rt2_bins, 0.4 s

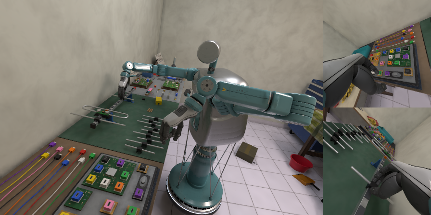R 651 -172 888, 3 2 -100, 25 97 3, 13, tips 15 33 124, 24 61 125, 7 61 125. L 385 471 1016, 0 0 -100, -86 -50 0, 21, tips 15 -22 124, 15 -72 125, 7 -43 74. Base. Camera 490 955 1376, -11 -89 -44, -99 5 14

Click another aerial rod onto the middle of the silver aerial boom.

0 128 128 128 128 128 128 209 125 113 132 129 136 130 129 137 131 128 128 128 128 128 128 200 128 128 128 128 128 128 128 128 128 128 128 128
